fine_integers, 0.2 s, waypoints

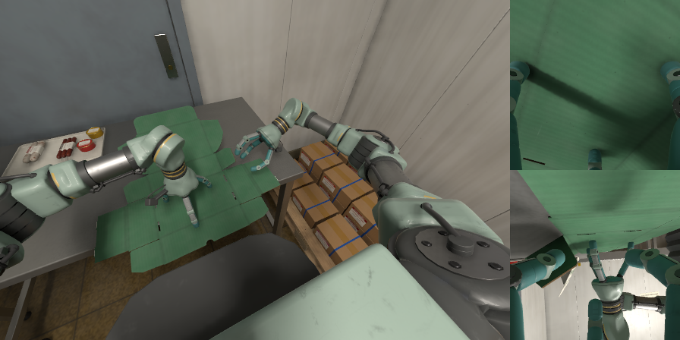R 527 -197 73, -12 87 -48, -84 17 51, 74, tips 0 -45 147, 39 22 147, -38 23 147. L 473 21 14, 1 0 -100, 52 86 0, 142, tips 0 83 146, 72 -41 146, -71 -41 146. Base. Camera 94 -33 527, 61 -28 -75, -42 -91 0
52692,-19686,7303,-12473,20612,13063,7357,0,-4509,14691,3880,2236,14665,-3835,2255,14666,47325,2146,1377,8417,30183,45,14210,0,8278,14636,7181,-4129,14623,-7137,-4145,14617,0,0,0

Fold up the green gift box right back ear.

52776,-19708,7236,-12466,20614,13081,7382,0,-4551,14717,3861,2281,14671,-3863,2282,14670,47224,2019,1844,8619,30218,-40,13146,0,7577,14838,5588,-3828,15120,-6480,-4410,14765,-3,19,2
